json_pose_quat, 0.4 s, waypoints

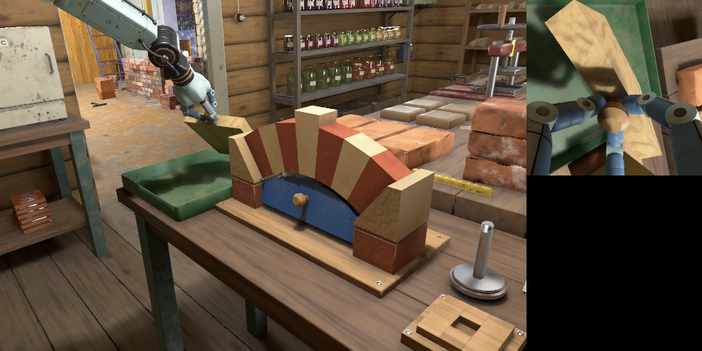R 647 -62 195, 60 16 -79, 59 -75 30, 20, tips 0 -18 144, 15 9 145, -16 10 144. Base. Camera -78 -928 454, 68 63 -37, 67 -75 -4
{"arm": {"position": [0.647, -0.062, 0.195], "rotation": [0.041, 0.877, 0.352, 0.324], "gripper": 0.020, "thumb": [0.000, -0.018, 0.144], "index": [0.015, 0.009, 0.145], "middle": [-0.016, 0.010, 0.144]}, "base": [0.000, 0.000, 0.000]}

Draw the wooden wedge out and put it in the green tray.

{"arm": {"position": [0.610, -0.071, 0.159], "rotation": [0.055, 0.847, 0.341, 0.404], "gripper": 0.005, "thumb": [0.000, 0.006, 0.130], "index": [-0.015, -0.008, 0.118], "middle": [0.011, -0.010, 0.123]}}
